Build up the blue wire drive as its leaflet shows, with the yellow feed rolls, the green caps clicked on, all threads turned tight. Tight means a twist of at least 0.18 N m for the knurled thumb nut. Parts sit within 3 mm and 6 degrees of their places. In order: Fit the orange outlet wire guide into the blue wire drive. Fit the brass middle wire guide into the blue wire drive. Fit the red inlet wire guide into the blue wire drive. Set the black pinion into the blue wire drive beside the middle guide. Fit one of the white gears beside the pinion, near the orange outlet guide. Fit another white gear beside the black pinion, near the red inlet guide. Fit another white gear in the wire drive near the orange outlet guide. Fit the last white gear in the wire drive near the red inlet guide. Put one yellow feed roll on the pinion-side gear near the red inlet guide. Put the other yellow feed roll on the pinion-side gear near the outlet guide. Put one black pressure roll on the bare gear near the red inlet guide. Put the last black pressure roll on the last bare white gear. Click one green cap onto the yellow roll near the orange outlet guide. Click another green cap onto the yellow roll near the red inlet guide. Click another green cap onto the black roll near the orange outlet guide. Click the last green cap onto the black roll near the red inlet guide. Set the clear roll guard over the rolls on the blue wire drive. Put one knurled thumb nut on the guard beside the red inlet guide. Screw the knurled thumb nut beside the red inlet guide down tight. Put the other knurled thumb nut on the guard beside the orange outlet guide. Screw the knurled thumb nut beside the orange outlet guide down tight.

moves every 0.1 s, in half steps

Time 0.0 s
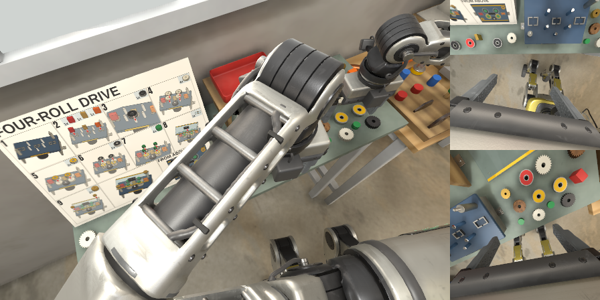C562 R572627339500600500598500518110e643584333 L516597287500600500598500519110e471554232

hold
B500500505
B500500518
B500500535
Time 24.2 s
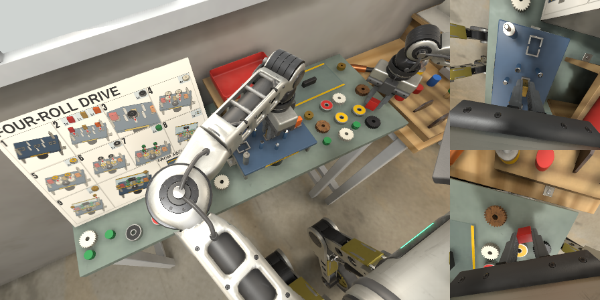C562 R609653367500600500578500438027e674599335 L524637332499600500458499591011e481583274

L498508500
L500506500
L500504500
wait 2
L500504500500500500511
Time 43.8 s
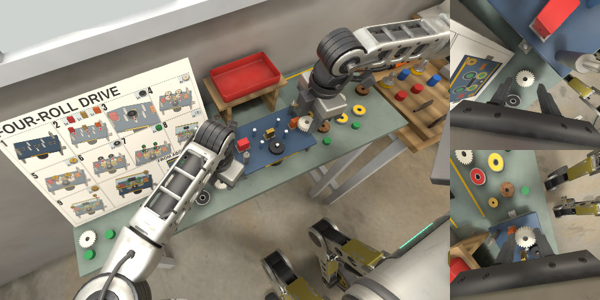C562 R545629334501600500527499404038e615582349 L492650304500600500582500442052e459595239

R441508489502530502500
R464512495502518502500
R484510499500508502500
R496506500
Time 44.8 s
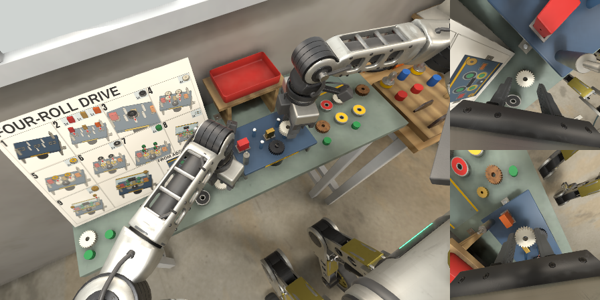C562 R536631332500600500512500401038e606582347 L492650304500600501582500442052e459595239

R500502500 L500514502
R500506498 L500526502
R500512498 L500530502
R500516500 L500526500
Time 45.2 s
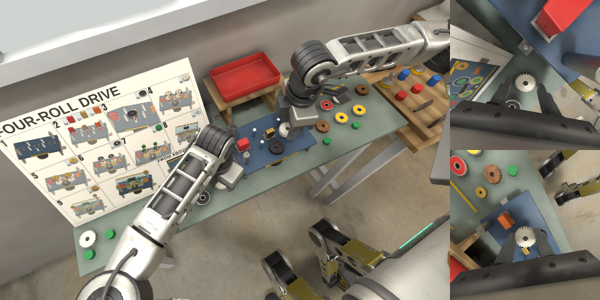C562 R536633332500600500512500401038e606583347 L492655304500600500582500442052e459597240

R500524502 L500518500
R500530500 L500508500500500500460
R500530500 L500504500500500500460
R500530500 L500502500500500500461
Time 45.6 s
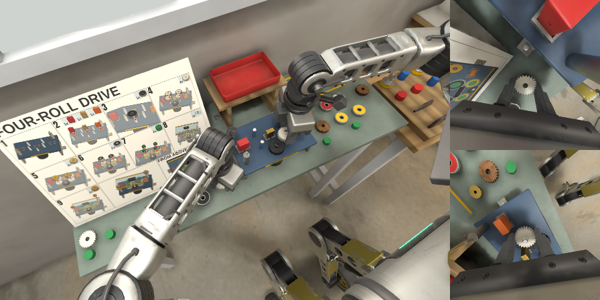C562 R536639332500600500512500401038e606586348 L492657304500600501582500442038e459598240

R500522500
R500512500
hold
hold
R500502500500500500510
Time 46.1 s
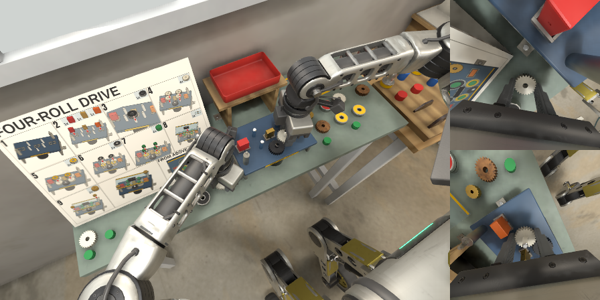C562 R536642332500600500512500401038e606587348 L492657304500600500582500442038e459598240

R500502500500500500508
hold
hold
R500494500 L500496500
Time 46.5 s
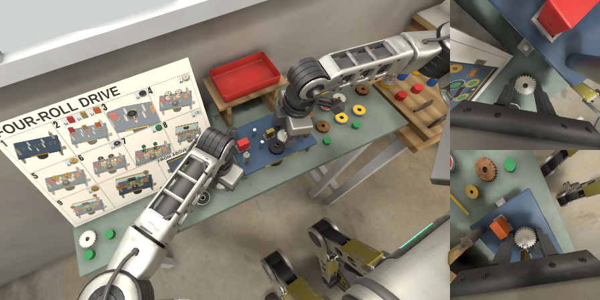C562 R536642332500600500512500401046e606587348 L492657304500600500582500442038e459598240

R500484500 L500488500
R502466502500498500500 L502468500
R507448507500496500500e507466495 L504448502500502500500
R520442518500486500500e522466498 L509428507
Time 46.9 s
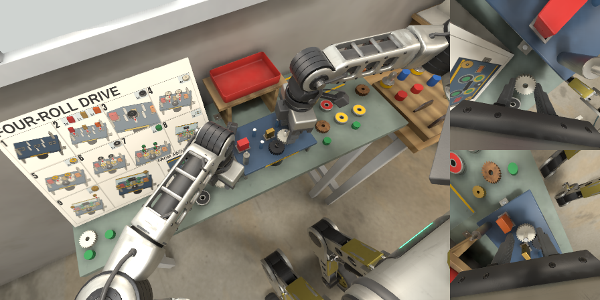C562 R536635333500600500513500401046e607583347 L492650305500600501581500442038e459595240

R541444534500472500500e542482506 L515414511500504500500
R558460551500458500503e559498511 L525406516500506500500
R571480563500448498500e571508513 L534406521498508500500
R576504565500446498500e575518511 L543420532498510500500
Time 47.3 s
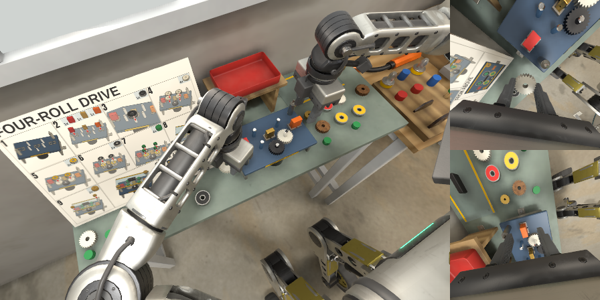C562 R548626343500600500541500409049e619582349 L497630308500600500579500438038e462586246

R576528565500446500500e575530509 L556442541500512500500
R574544565500446500500e576534505 L568472548500514500500
R574550565500446500500 L571502553500516502500
R573552563500446498503 L564528548500514500500
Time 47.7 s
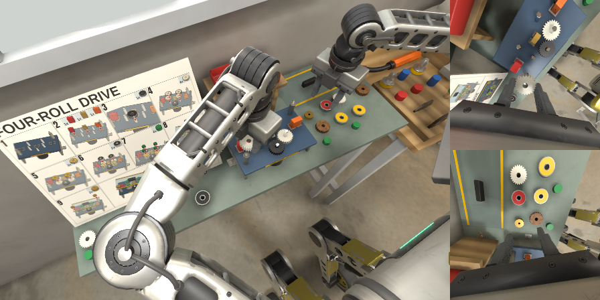C562 R565634357499600500574500433049e636589350 L511623318499600500572500430038e471581260

R573554563500446498500 L547542534502510500500
R571552563500448500500 L528538521502506500500
R569548559502450500500 L513526509
R556540547502460500500 L504514504500502498500
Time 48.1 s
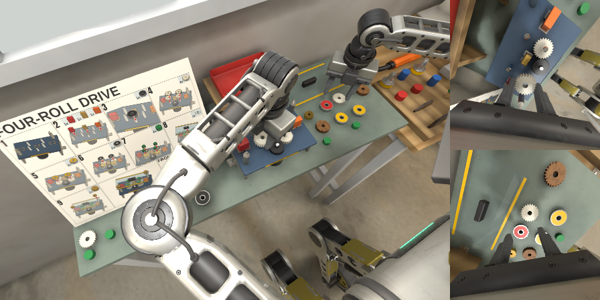C562 R580646371500600500594500467052e649596348 L518631323499600500568501427038e475585267

R535528531500472500500 L500506500
R518514518500484498500
R509506509 L500500500
R504502502500498500500
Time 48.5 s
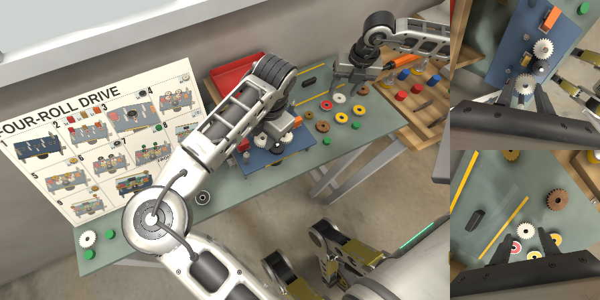C562 R586650376500600500598500480052e652597347 L518632324500600500568500426038e474585267

hold
hold
hold
R500514500 L500502500e500494498
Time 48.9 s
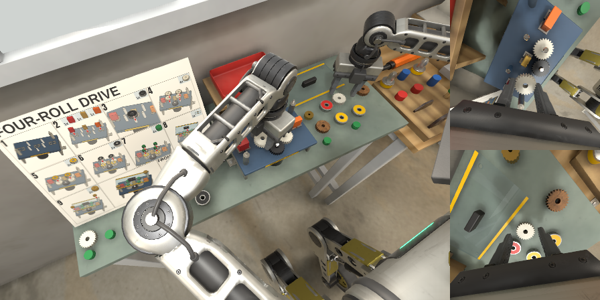C562 R586650376500600500598500480052e652598347 L518632324500600500568500426038e474585267

R502526500 L502506500
R502530500 L502512500
R500524500 L500516500
R500518500 L500522500
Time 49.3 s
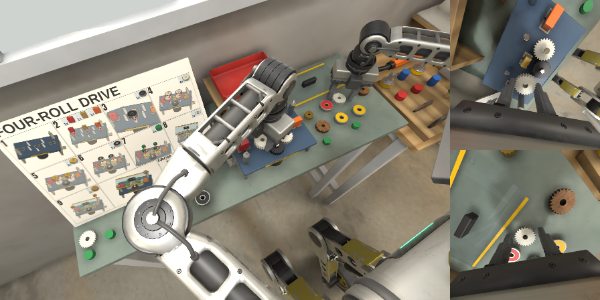C562 R586655376500600500598500480052e652600347 L518634324500600500568500426038e474585267

R500508500500500500460 L500530500
R500504500500500500460 L500532500
R500502500500500500460 L500530500
R500500500500500500490 L500520500
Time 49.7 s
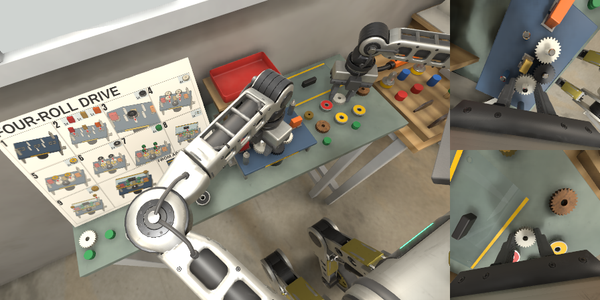C562 R586657376500600500598500480039e652600347 L518640324500600500568500426038e474589267

R500500500500500500490 L500512500
R500500500500500500490
hold
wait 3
L500502500500500500510
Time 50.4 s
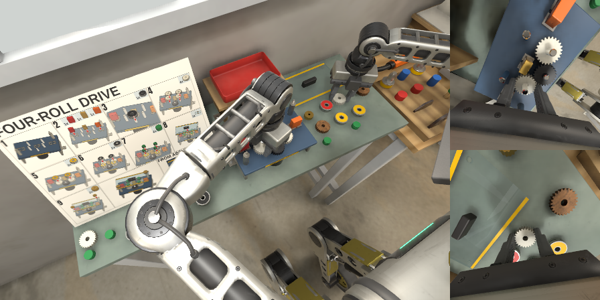C562 R586657376500600500598500480039e652600347 L518642324500600500568500426038e474590267

L500502500500500500508
hold
L500500500
R500496500 L500496500
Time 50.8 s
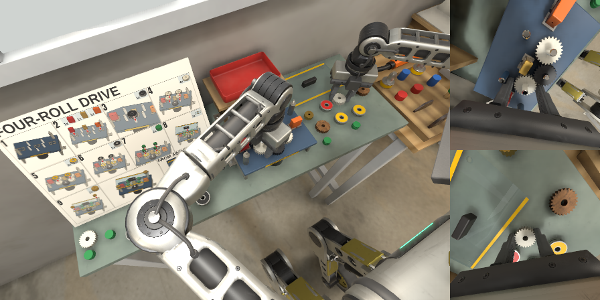C562 R586657376500600500598500480039e652600347 L518642324500600500568500426046e474590267

R500488500 L500486500
R494474497502498500500 L498470500
R487460493502496500500e490480503 L496454498
R471450483500492500500e479474506 L485444491500498500500
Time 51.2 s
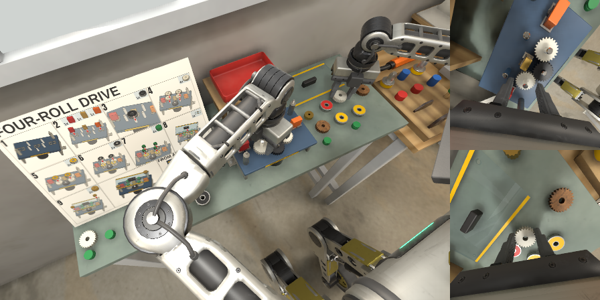C562 R585651375500600500598500482039e652598348 L518636323500600500568500426046e474587267

R454444472498486500500 L467440483500496500500
R441442464500480500500 L446448473500494500500
R431442460500478500500 L429464465500492500500e467484443
R426444455500476500500 L415484458500490500503
